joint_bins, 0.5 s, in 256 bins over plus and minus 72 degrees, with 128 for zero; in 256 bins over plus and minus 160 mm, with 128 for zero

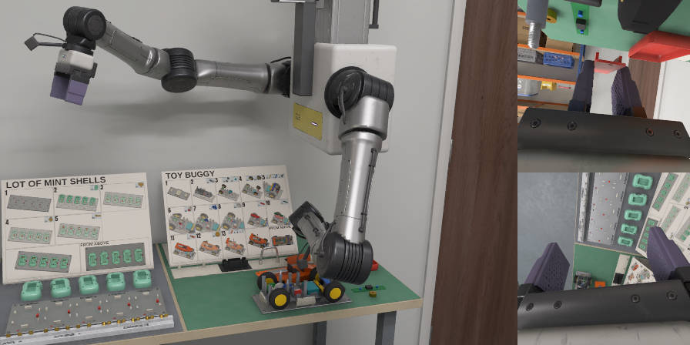R joints 92 -4 -55 43 58 -98 20, 704 20 1334, 29 11 -95, 34 -94 0, 94. L joints 19 29 -99 123 59 -86 96, -16 68 873, -70 1 -71, -2 -100 0, 24. Torso joints 486. Base. Camera 659 1393 1496, -29 -92 -25, -96 29 2

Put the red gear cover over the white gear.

128 128 128 128 128 128 128 255 145 135 144 124 154 121 113 37 128 128 128 128
